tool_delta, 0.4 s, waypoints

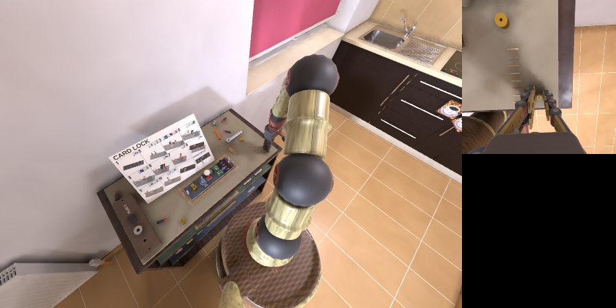R 225 863 597, 0 100 0, 75 1 66, 17. Base. Camera 901, 0 84 54, 100 0 0

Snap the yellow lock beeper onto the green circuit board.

R500500500500500500483 B500500500
